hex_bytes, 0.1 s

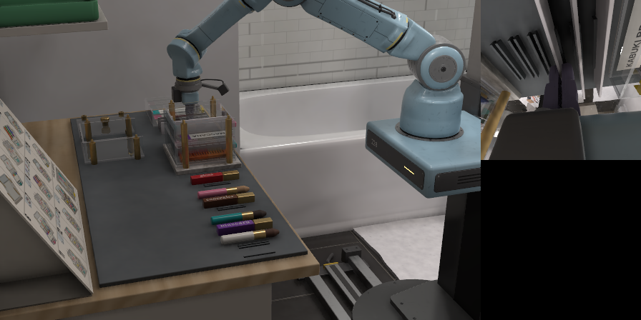R -141 624 1737, 0 100 0, -26 0 96, 2. Base. Camera 665, 0 39 92, 100 1 0

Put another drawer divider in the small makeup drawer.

800800800800800800FFF800800800
